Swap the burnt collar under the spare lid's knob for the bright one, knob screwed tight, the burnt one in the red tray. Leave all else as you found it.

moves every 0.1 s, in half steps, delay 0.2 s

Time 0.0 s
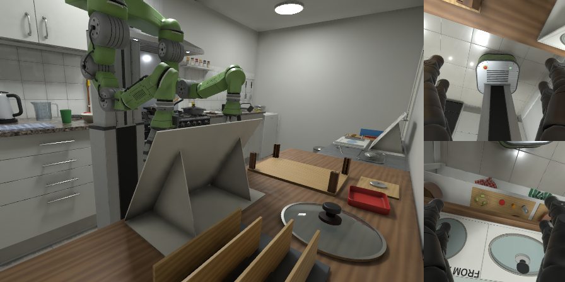C513 R463556426500600500542500591126t518426647i518574647m482574647r482426647e402514469 L524548480500600500458500409126t518574647i518426647m482426647r482574647e469500533

R498498501 L498498501
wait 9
R499494503 L499494503
R499482503e500482500 L499482503e500482500
R498470501e500470500 L498470501e500470500
R498466501e500468500 L497468502e500468500
R497480502e500480500 L497480502e500480500
Re500492500
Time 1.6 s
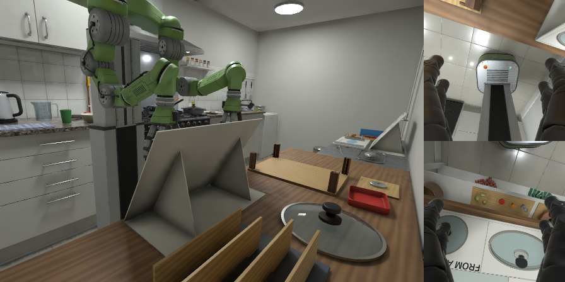C513 R463552426500600500542500591126t518426647i518574647m482574647r482426647e402511469 L524544480500600500458500409126t518574647i518426647m482426647r482574647e469497533

hold
hold
hold
L507500517t500499500i500501500m500501500r500499500
L515500538500498500500t500493500i500507500m500507500r500493500
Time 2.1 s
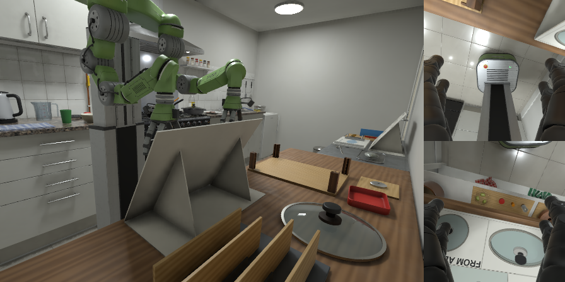C513 R463550426500600500542500591126t518426647i518574647m482574647r482426647e402508469 L524542480500600500458500409126t518574647i518426647m482426647r482574647e469494533

L530502567500494500500t500488500i500512500m500512500r500488500
R499498503 L545504590500492500500t500489500i500511500m500511500r500489500
L553506606500492500500t500492500i500511500m500511500r500489500
L556504609500492500500t500494500i500511500m500511500r500489500
L555504612502492499500t500495500i500511500m500511500r500489500
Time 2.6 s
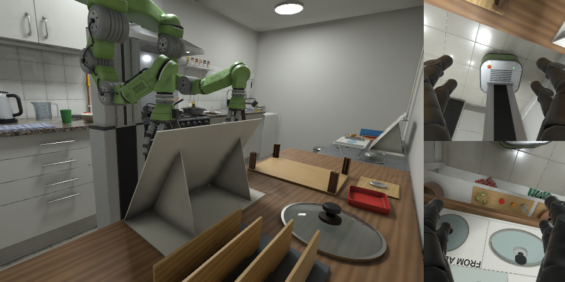C513 R463550426500600500542500591126t518426647i518574647m482574647r482426647e402508469 L531543495500600500462500408107t518561647i518439647m482439647r482561647e470495539

L555504612502492499500t500495500i500511500m500511500r500489500
L556504609502492499500t500493500i500511496m500511496r500489496
L556504609502492499500t500492500i500511492m500511492r500489492
L555506612502492499500t500491500i500512486m500512486r500488486
L555504612502492499500t500491496i500511488m500512488r500488488
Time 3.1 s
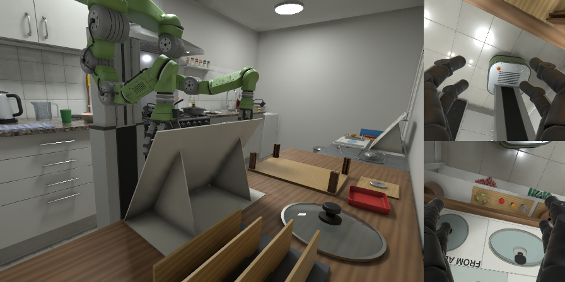C513 R463550426500600500542500591126t518426647i518574647m482574647r482426647e402508469 L546544524499600499468499405078t518551647i518457645m482457645r482543645e474495548

L557504611502492499500t500491492i500504493m500504493r500496493
L556504609502492499500t500491489i500503497m500503497r500497497
L556504609502492499500t500489488
L554504611501492497500t500490496i500507497m500506497r500494497
L556504609501492497500t500503502i500501500m500501500r500499500
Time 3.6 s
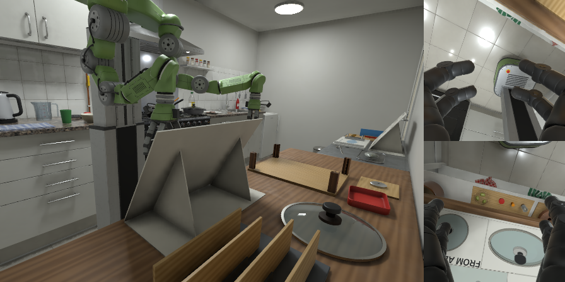C513 R463550426500600500542500591126t518426647i518574647m482574647r482426647e402508469 L561546552499600499475499403050t518535637i518469631m482470631r482531631e483493557

L555504608502492499500t500502498
L553502606502492499500t500499495i500498501m500498501r500502501
L548502598501492497500t500497497i500503499m500503499r500497499
L537500574502494496500t500492498i500513495m500513495r500487495
L525498548502496496500t500502500i500499500m500499500r500501500
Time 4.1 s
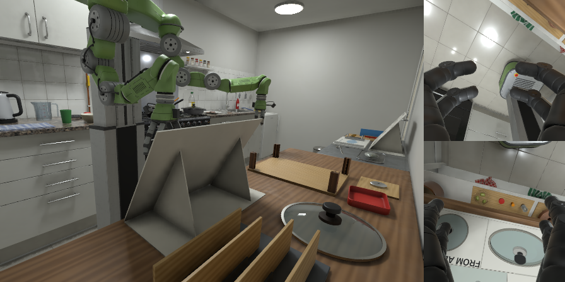C513 R463550427500600500542500591126t518426647i518574647m482574647r482426647e402508469 L575548581498600499482499402044t518531631i518471631m482471631r482529631e498487568

L512498521t500501500
Lt500502500
L496498498
hold
hold
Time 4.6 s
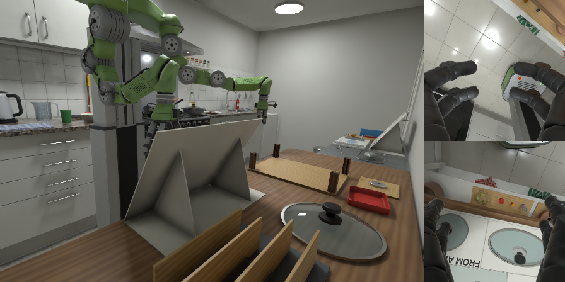C513 R463550427500600500542500591126t518426647i518574647m482574647r482426647e402508469 L580548590500600500485500401042t518529631i518472630m482472630r482528630e504483574

hold
L496498498
hold
L496496498
hold
hold
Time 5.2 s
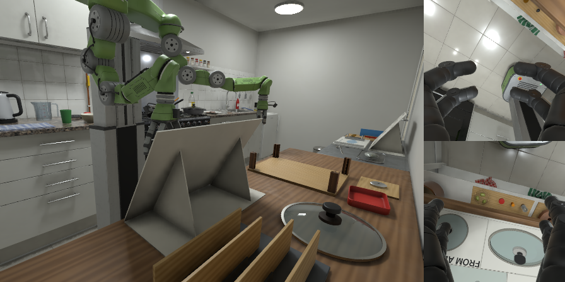C513 R463550427500600500542500591126t518426647i518574647m482574647r482426647e402508469 L580548590500600500485500401043t518529631i518471630m482471630r482529630e504484574

hold
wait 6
B501501495
B503503487
B505505477
B508507468
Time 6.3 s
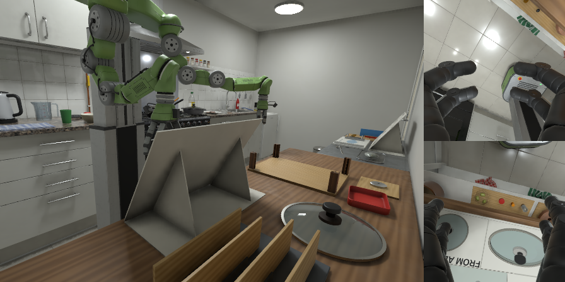C513 R463550426500600500543500590126t518426647i518574647m482574647r482426647e402508469 L580548589500600500484500401043t518529631i518471630m482471630r482529630e504484573

B510508460
B512510452
B513511444
B515513437
B516514431
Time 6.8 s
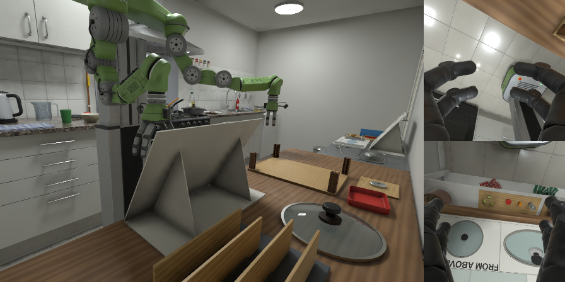C513 R456550421500600500553500585126t518426647i518574647m482574647r482426647e401508471 L592548568500600500473500404043t518529631i518471630m482471630r482529630e515483562

B518515426
B519515421
B520516418
L497498498 B520517416
B521517414
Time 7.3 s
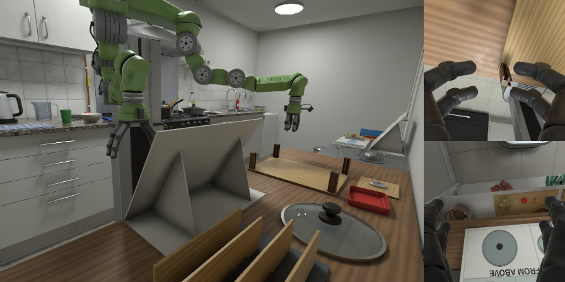C513 R439550414500600500573500569126t518426647i518574647m482574647r482426647e399508475 L608548522500600500449500414043t518529631i518471630m482471630r482529630e532483535

B521517414
B521517414
B521517416
B520516418
B519515421
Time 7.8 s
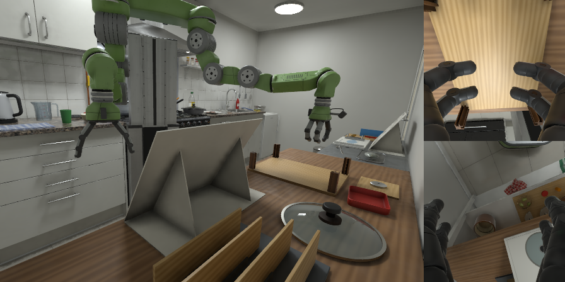C513 R418550410500600500590500543126t518426647i518574647m482574647r482426647e398508481 L612548461500600500425500433043t518529631i518471630m482471630r482529630e543484497

B518515426
B517514432
B515513438
B513511444
B511510452
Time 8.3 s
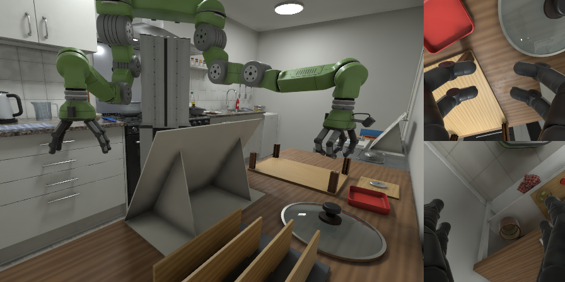C513 R398550412500600500599500517126t518426647i518574647m482574647r482426647e398508486 L599548409500600500410500456043t518529631i518471630m482471630r482529630e542484462

B509508460
B507506469
B505504478
B503503487
hold
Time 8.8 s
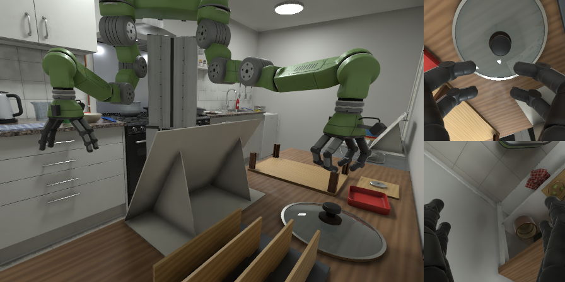C513 R387550416500600500600500501126t518426647i518574647m482574647r482426647e399508490 L584548380500600500404500472043t518529631i518471630m482471630r482529630e537484442

hold
hold
hold
hold
hold
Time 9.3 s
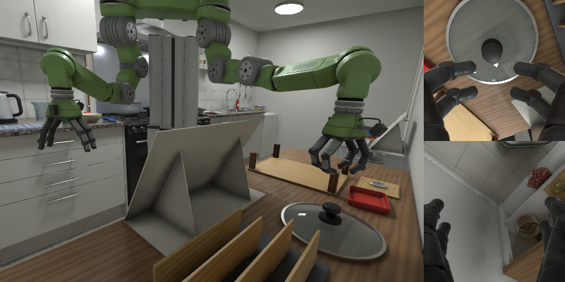C513 R386550417500600500600500498126t518426647i518574647m482574647r482426647e400508490 L582548376500600500404500474043t518529631i518471630m482471630r482529630e537484439

E504500
E522500
E551499
E585499
E616499
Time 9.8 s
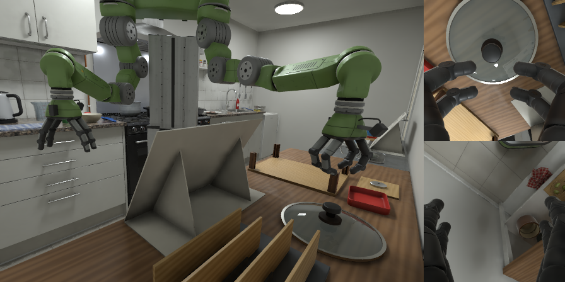C513 R386550417500600500600500498126t518426647i518574647m482574647r482426647e400508490 L582548376500600500404500474043t518529631i518471630m482471630r482529630e537484439

E640499
E653499
E655498
E644498
E623499
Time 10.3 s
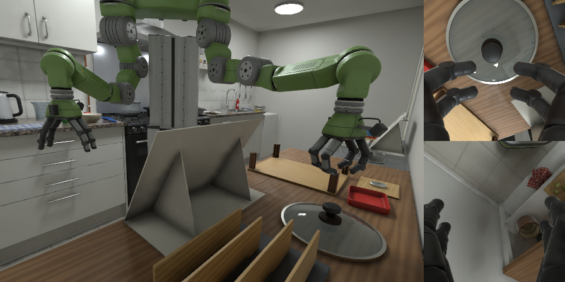C513 R386550417500600500600500498126t518426647i518574647m482574647r482426647e400508490 L582548376500600500404500474043t518529631i518471630m482471630r482529630e537484439

E592499
E556500
hold
hold
hold
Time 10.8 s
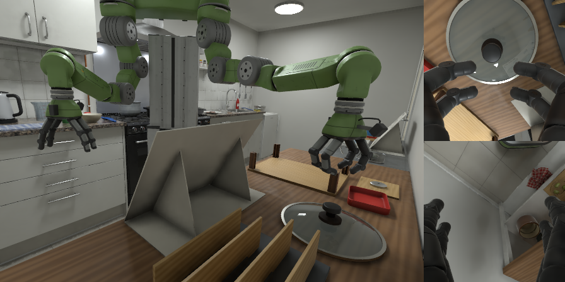C513 R386550417500600500600500498126t518426647i518574647m482574647r482426647e400508490 L582548376500600500404500474043t518529631i518471630m482471630r482529630e537484439

hold
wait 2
L499506503500506500500
L499516503500512500500
L500532504500522500500
L502546504500532500500
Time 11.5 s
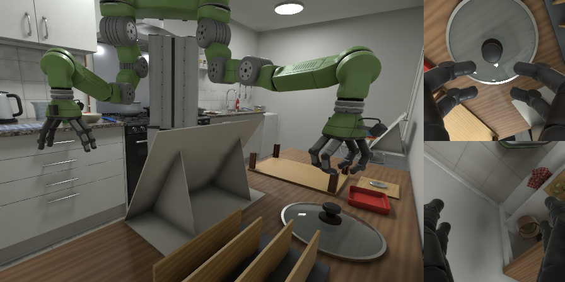C513 R386550417500600500600500498126t518426647i518574647m482574647r482426647e400508490 L582549376500600500403500475043t518529631i518471630m482471630r482529630e537484439

L502556504500538500500
L502556504499540498500
L503556505497536499500
L502550504497530499500
L500544504499520498500
